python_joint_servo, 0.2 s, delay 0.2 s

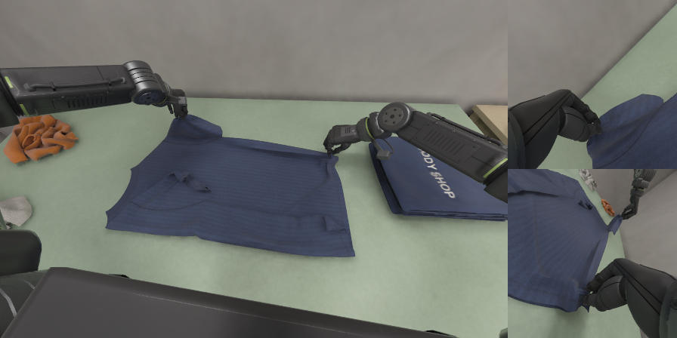R joints 74 47 -86 82 109 -50 -65, 576 -170 855, 19 2 -98, 10 99 4, 0, tips 12 31 105, 18 43 106, 2 42 107, -11 39 102, -23 40 92. L joints 108 58 -122 99 61 -46 59, 596 308 925, 4 1 -100, -100 -5 -4, 0, tips 13 -34 105, 18 -43 106, 3 -40 106, -10 -38 103, -23 -40 92. Torso joints 685. Base. Head 9 54. Camera 126 11 1345, 57 9 -81, 15 -99 0
right.servo_j([1.285, 0.818, -1.500, 1.431, 1.908, -0.867, -1.136])
right.gripper.move(0.000)
right.move_thumb(0.012, 0.031, 0.105)
right.move_index(0.018, 0.043, 0.106)
right.move_middle(0.002, 0.042, 0.107)
right.move_ring(-0.011, 0.039, 0.102)
right.move_little(-0.023, 0.040, 0.092)
left.servo_j([1.877, 1.020, -2.126, 1.730, 1.070, -0.797, 1.031])
left.gripper.move(0.000)
left.move_thumb(0.013, -0.034, 0.105)
left.move_index(0.018, -0.043, 0.106)
left.move_middle(0.003, -0.040, 0.106)
left.move_ring(-0.010, -0.038, 0.103)
left.move_little(-0.023, -0.040, 0.092)
torso.move(0.685)
base.move(0.000, 0.000, 0.000)
head.move(0.150, 0.948)

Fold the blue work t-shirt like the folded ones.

right.servo_j([1.260, 0.940, -1.508, 1.645, 1.801, -0.727, -1.073])
right.move_thumb(0.018, 0.072, 0.081)
right.move_index(0.015, 0.021, 0.094)
right.move_middle(0.005, 0.028, 0.098)
right.move_ring(-0.011, 0.038, 0.102)
left.servo_j([1.936, 1.266, -2.121, 2.050, 0.910, -0.817, 0.988])
left.move_thumb(0.019, -0.071, 0.080)
left.move_index(0.016, -0.021, 0.094)
left.move_middle(0.005, -0.027, 0.098)
left.move_ring(-0.010, -0.038, 0.102)
left.move_little(-0.023, -0.041, 0.092)
